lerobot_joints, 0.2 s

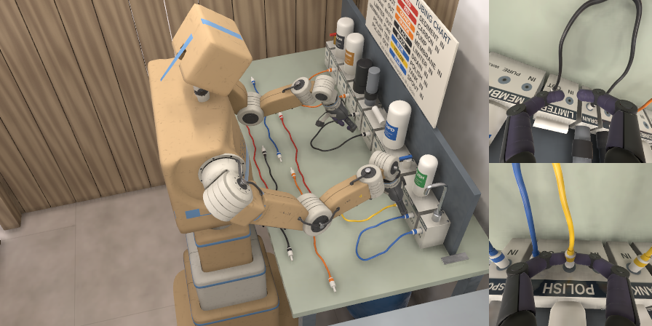R joints 44 -5 -18 59 -20 -82 -51, 571 -145 63, 35 0 -94, 1 100 0, 8, tips 0 -13 129, 0 12 130. L joints 28 0 -14 94 -19 -98 -31, 510 199 102, 42 6 -91, -42 90 -14, 17, tips 0 17 130, 0 -16 130. Torso joints 600. Base. Camera -27 -1059 1428, 8 66 -74, 98 -20 -7
{"right_j1.pos": 43.9, "right_j2.pos": -4.8, "right_j3.pos": -18.4, "right_j4.pos": 58.8, "right_j5.pos": -19.7, "right_j6.pos": -81.9, "right_j7.pos": -51.4, "right_grip.pos": 6, "right_thumb_x.pos": 0.0, "right_thumb_y.pos": -13.2, "right_thumb_z.pos": 129.2, "right_index_x.pos": 0.0, "right_index_y.pos": 11.6, "right_index_z.pos": 130.2, "left_j1.pos": 27.9, "left_j2.pos": 0.0, "left_j3.pos": -14.4, "left_j4.pos": 94.2, "left_j5.pos": -18.6, "left_j6.pos": -98.0, "left_j7.pos": -31.3, "left_grip.pos": 14, "left_thumb_x.pos": 0.0, "left_thumb_y.pos": 17.3, "left_thumb_z.pos": 129.9, "left_index_x.pos": 0.0, "left_index_y.pos": -16.4, "left_index_z.pos": 130.5, "t1.pos": 599.8, "forward.pos": 0.0, "left.pos": 0.0, "turn_left.pos": 0.0}

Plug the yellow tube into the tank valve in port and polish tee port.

{"right_j1.pos": 46.3, "right_j2.pos": -5.2, "right_j3.pos": -18.7, "right_j4.pos": 54.5, "right_j5.pos": -19.0, "right_j6.pos": -79.8, "right_j7.pos": -51.9, "right_grip.pos": 0, "right_thumb_x.pos": 0.0, "right_thumb_y.pos": 0.1, "right_thumb_z.pos": 120.8, "right_index_x.pos": 0.0, "right_index_y.pos": -9.5, "right_index_z.pos": 116.3, "left_j1.pos": 28.0, "left_j2.pos": 0.0, "left_j3.pos": -14.4, "left_j4.pos": 94.0, "left_j5.pos": -18.5, "left_j6.pos": -97.9, "left_j7.pos": -31.3, "left_grip.pos": 14, "left_thumb_x.pos": 0.0, "left_thumb_y.pos": 17.5, "left_thumb_z.pos": 129.9, "left_index_x.pos": 0.0, "left_index_y.pos": -16.7, "left_index_z.pos": 130.6, "t1.pos": 599.8, "forward.pos": -0.1, "left.pos": 0.0, "turn_left.pos": 0.0}
